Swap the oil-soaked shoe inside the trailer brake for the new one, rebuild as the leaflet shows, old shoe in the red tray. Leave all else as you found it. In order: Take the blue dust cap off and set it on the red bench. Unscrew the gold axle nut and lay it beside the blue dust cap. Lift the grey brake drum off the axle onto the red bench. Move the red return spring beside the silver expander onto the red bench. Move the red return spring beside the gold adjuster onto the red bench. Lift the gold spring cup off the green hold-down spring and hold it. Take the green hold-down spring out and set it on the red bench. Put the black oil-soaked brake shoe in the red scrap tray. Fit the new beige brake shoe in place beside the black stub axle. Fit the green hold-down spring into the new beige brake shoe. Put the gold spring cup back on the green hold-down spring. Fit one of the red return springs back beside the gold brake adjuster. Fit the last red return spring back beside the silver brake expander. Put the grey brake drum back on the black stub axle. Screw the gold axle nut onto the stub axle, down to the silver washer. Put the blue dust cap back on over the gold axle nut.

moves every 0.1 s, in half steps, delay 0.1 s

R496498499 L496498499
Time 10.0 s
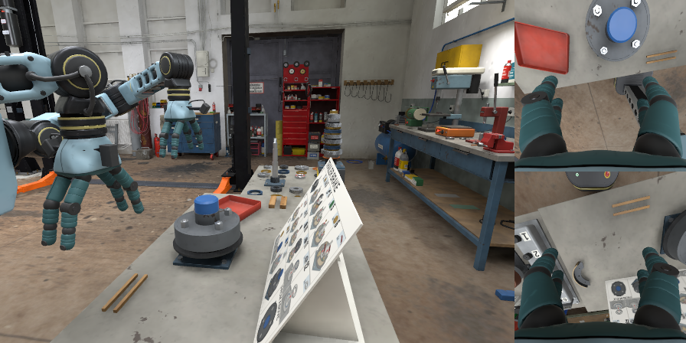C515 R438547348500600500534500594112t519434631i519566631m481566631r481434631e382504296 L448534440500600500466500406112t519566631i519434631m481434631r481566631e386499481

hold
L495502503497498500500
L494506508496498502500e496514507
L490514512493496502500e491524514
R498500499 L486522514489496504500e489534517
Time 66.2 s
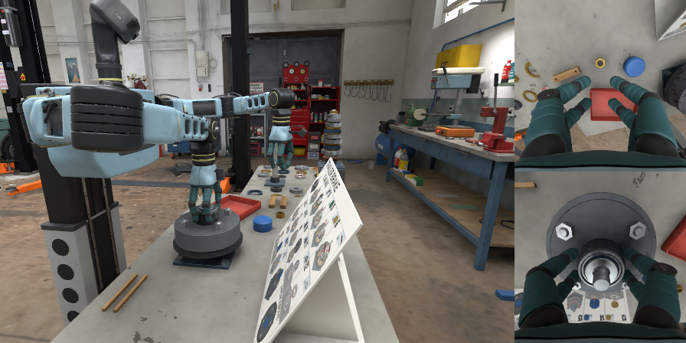C515 R466574420500600500515500599058t519463631i519537631m481538631r481463631e447507348 L521555481500600500450500414025t519521631i519479632m481479632r481520631e471508539

Rt500505500i500500499m500495500r500505500
Rt500500499m500495500r500505500
Rt500507499i500489499m500490499r500510499
R497500500t500520495i500467492m500469492r500530491
Rt500533488i500451479m500452479r500546478
R497494500t500535486i500449474m500449474r500550473
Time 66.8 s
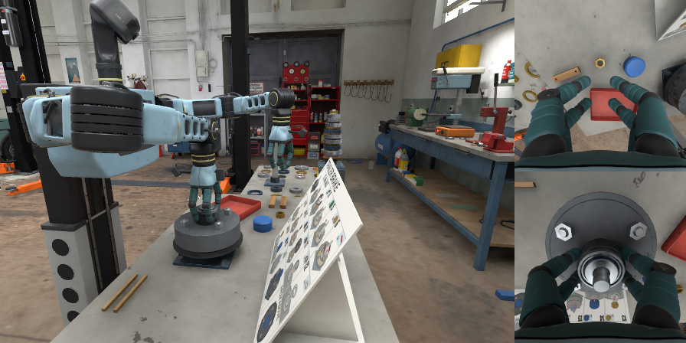C515 R466574420500600500515500599051t519468631i519535631m481535631r481468631e447508348 L521555481500600500450500414025t519521631i519479632m481479632r481520631e471508539

R497468500
R497434500t499533487
R497398500i500450475 L497498500
R497362500
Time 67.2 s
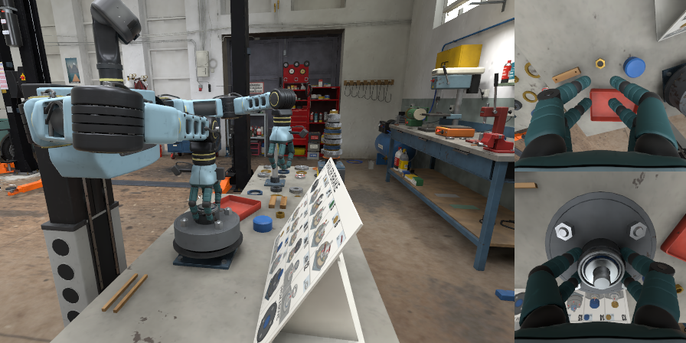C515 R467572420499600500515500599048t519469630i519534631m481534631r481469631e447507347 L522555481500600500450500414025t519521631i519479632m481479632r481520631e471508539

R495348496
R497350485e479436491
R502370450
R508396408
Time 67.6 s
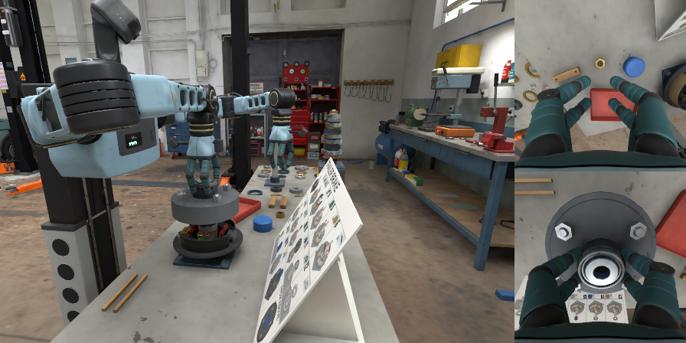C515 R466553419500600500515500599048t519469630i519534631m481534631r481469631e445500346 L521555481500600500450500414025t519521631i519479632m481479632r481520631e471508539

R512432372
R511462351
R510462346
R511486348
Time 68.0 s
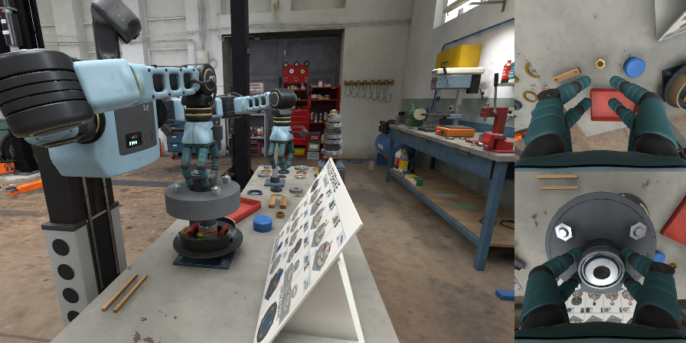C515 R469545400500600501515499599048t519469630i519534631m481534631r481469631e433498336 L522555481500600500450500414025t519521631i519479631m481479632r481520631e471508539

R510516358e401526450
R510548365e409534459 Le501496496
R509570378e422538469
R509584388e437536479
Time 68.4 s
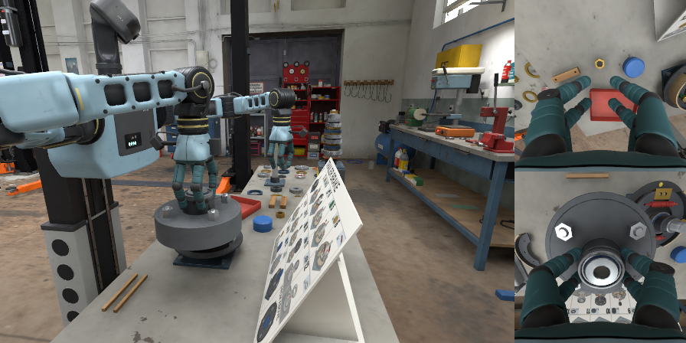C515 R471551378500600501515499599048t519469630i519534631m481534631r481469631e417504327 L521555481500600500450500414025t519521631i519479632m481479632r481520631e471508539

R505604406e450530488
R504616423e468526492
R500618446e484522497
R500612466
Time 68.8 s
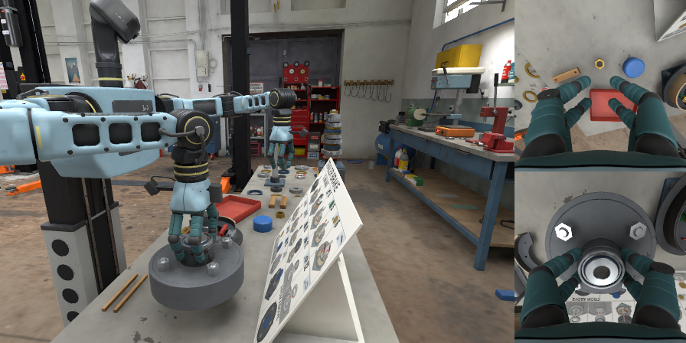C515 R472570363499600501515499599048t519469630i519534631m481534631r481469631e407509324 L522555480500600500450500414025t519521631i519479631m481479632r481520631e471507540

R498586483498498499500
R498556496
R497520503
hold
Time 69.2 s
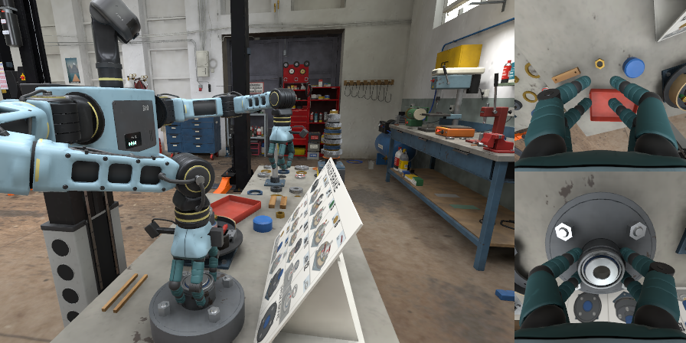C515 R473587359499600500514500599048t519469630i519534631m481534631r481469631e407513324 L522555480500600500450500414025t519521631i519479631m481479632r481520631e471507540

hold
hold
hold
R498498506t500518495i500472492m500472492r500528491
Rt500499500i500499500m500499500r500499500
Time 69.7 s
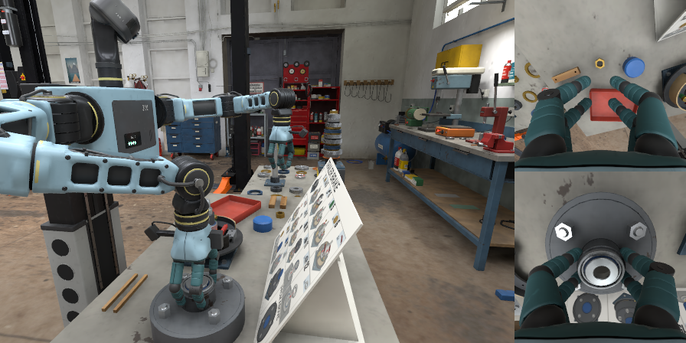C515 R473588359500600500514500599048t519469630i519534631m481534631r481469631e407513324 L521555481500600500450500414025t519521631i519479632m481479632r481520631e471507540

Rt500498500i500502500m500502500r500498500
Rt500496500i500504500m500504500r500496500
Rt500492500i500509500m500509500r500492500
Rt499491501i500509500m500509500r500491500
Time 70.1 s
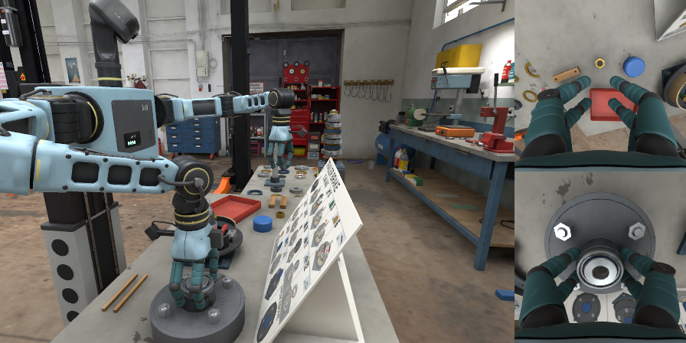C515 R473587359500600500514500599054t519465630i519536631m481536631r481465631e407513324 L521555481500600500450500414025t519521631i519479631m481479632r481520631e471507539

Ri500505500m500505500
R497500500t499498501r500497500
R497486500 L490498490500516500500t500511500i500489500m500489500r500511500
R497460500t500501500r500501500 L475498467500544500500t500520500i500480500m500480500r500521500
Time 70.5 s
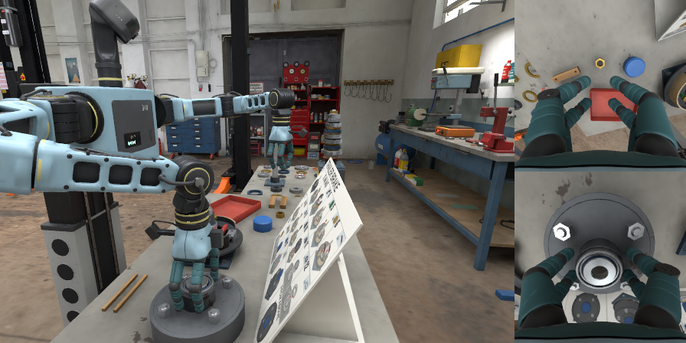C515 R473587359500600500514500599070t519457631i519543631m481543631r481457631e407513324 L521555481500600500450500414025t519521631i519479632m481479632r481520631e471507539

R498426496 L459500440500578500500
R500394484 L445502416500606500500
R501376470e488484498 L437502404500622500500i500494499m500494499e520500454
R501368454e480476496 L433504396500632500500e519500446
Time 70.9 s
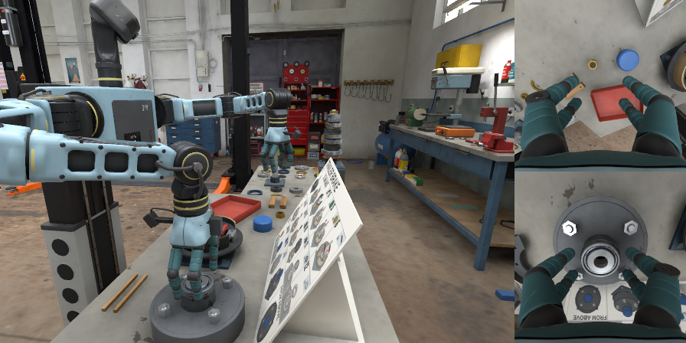C515 R473579359500600500514500599068t519458631i519543631m481542631r481457631e405512323 L517555474500600500425500434061t519539631i519462632m481462632r481539632e473508536

R500378446 L431506394499634502500e521500440
R502398447 L431510394499636502500e521502434
R500428459 L430512396499636502500
R500458474 L430514396499638502500
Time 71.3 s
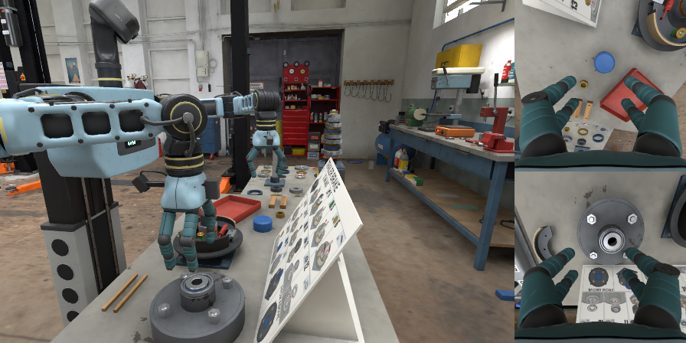C515 R473560351500600500514500599068t519458631i519543631m481542631r481457631e402509323 L507556457500600501400500499065t519540631i519459631m481459631r481541631e476508527

L430516396499638502500
L431520394499638502500
R499496502 L431526394497636500500e507508410
L431534394497636500500
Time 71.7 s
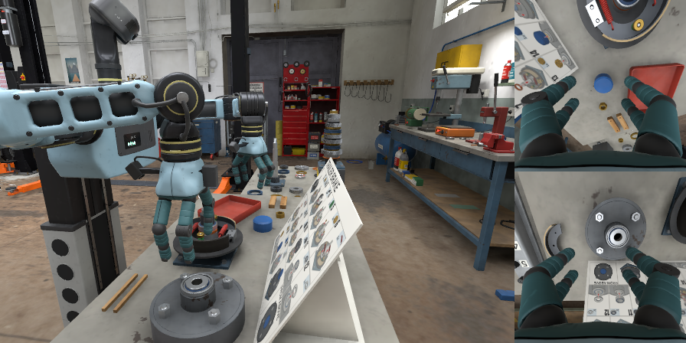C515 R473555348500600500514500599068t519458631i519543631m481542631r481457631e401508323 L496559441500600501425499567065t519540631i519459631m481459631r481541631e479509515

L432546400497632500500
L438562408498622499500
L450570428498596499500
L467568455498562499500
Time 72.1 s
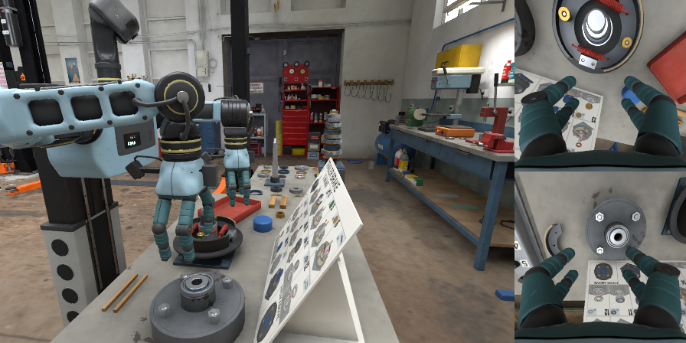C515 R473555347500600500514500599068t519458631i519543631m481542631r481457631e401508323 L486566425500600500487500599065t519540631i519459631m481459631r481541631e479512501

L484552479498532499500
hold
L497512500
R497498503
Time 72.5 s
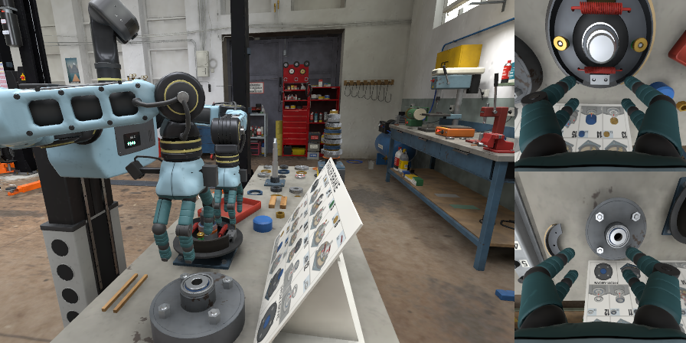C515 R473555348500600500514500599068t519458631i519543631m481542631r481457631e402508323 L482575418500600500514500599065t519540631i519459631m481459631r481541631e478516495

hold
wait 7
R499498504 L499500504
hold
hold
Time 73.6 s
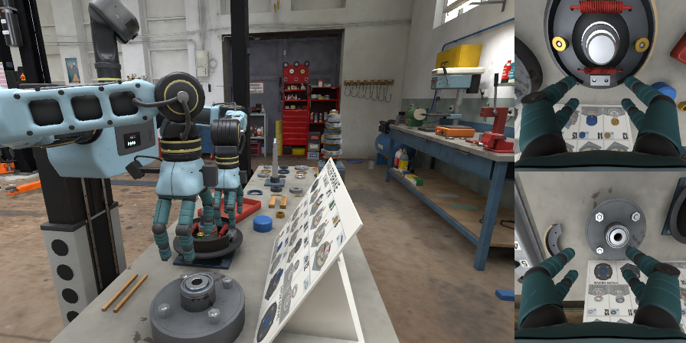C515 R473555348500600500514500599068t519458631i519543631m481542631r481457631e401508323 L482576418500600500514500599065t519540631i519459631m481459631r481541631e478516495

hold
L497498503
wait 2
L496520502
L496542502
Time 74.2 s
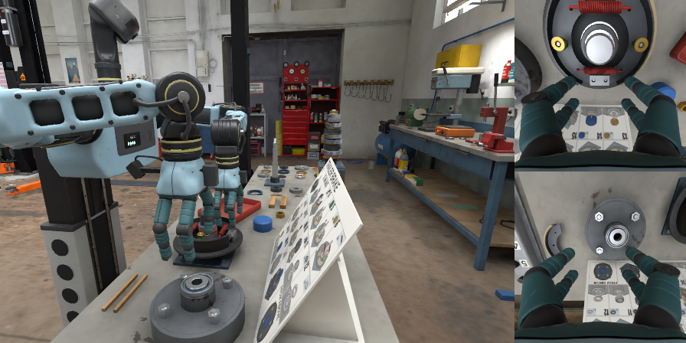C515 R474555348500600500514500599068t519458631i519543631m481542631r481457631e402508323 L482576419500600500514500599065t519540631i519459631m481459631r481541631e478516495

L496552502
L497546500
hold
L497514503
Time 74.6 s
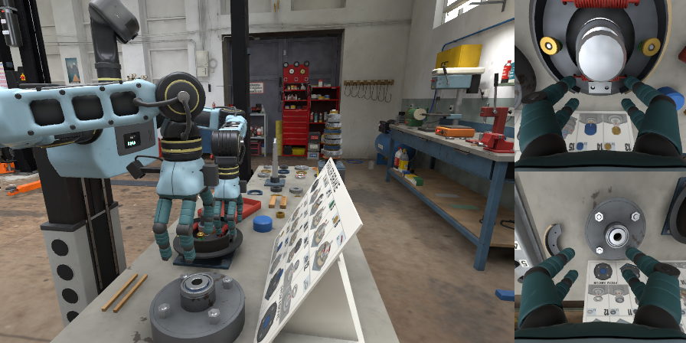C515 R474555348500600500514500599068t519458631i519543631m481542631r481457631e402508323 L482583419500600500514500599065t519540631i519459631m481459631r481541631e477520495

hold
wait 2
Lt500495500i500505500m500505500r500495500
hold
Li500505500m500505500
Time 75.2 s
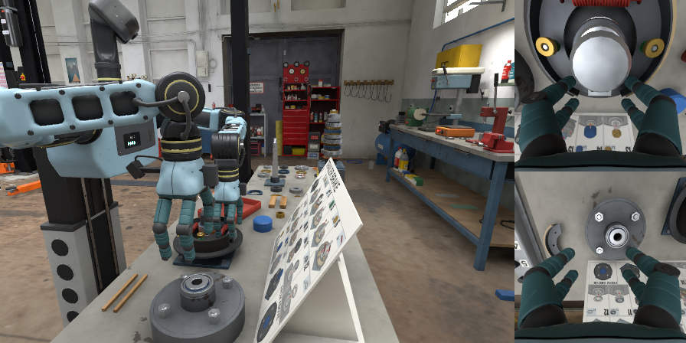C515 R474555348500600500514500599068t519458631i519543631m481542631r481457631e402508323 L482584419500600500514500599064t519540631i519459631m481460631r481541631e477521495

Lt500499500i500503500m500502500r500498500
Lt500496499i500508499m500506499r500494499
Lt500494499i500512499m500509499r500491499
hold
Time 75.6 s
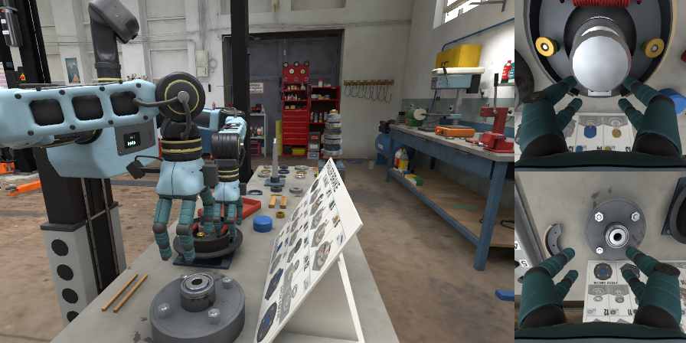C515 R474555348500600500514500599068t519458631i519543631m481542631r481457631e402508323 L482584419500600500514500599061t519538631i519461631m481466631r481535631e477521495

L499500502
hold
Li500510500m500500501r500501500
Lt500495500i500508500m500497501r500503500
Lt500496500i500506500m500496501r500505501
Lt500497500i500505500m500495500r500505500
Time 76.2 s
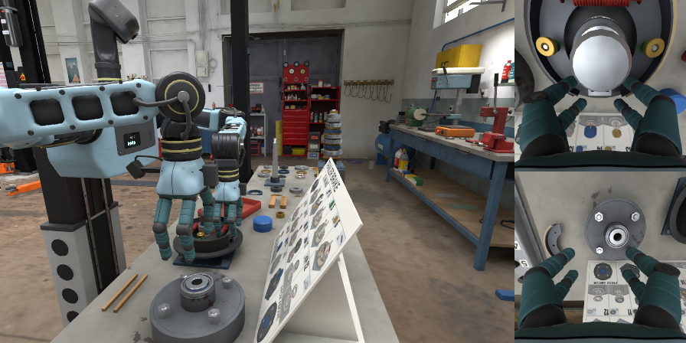C515 R474555348500600500514500599068t519458631i519543631m481542631r481457631e402508323 L482584419500600500515500599061t519538631i519461631m481471631r481530630e477521495

L499496502i500506500m500498500r500503500
L499488502500500500500t500494499i500510499m500502499r500497499
L497480503i500511499m500504499e502486501
L497476503t500493499m500504499e503480497
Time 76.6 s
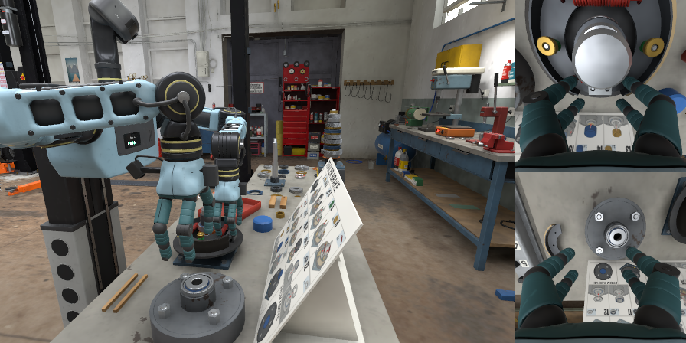C515 R474555348500600500514500599068t519458631i519543631m481542631r481457631e402508323 L482583418500600500515500599061t519538631i519461631m481469631r481532630e477520495

L497478503r500497500e502484501
hold
Lt500494500r500499500
Li500509499m500499500r500501500
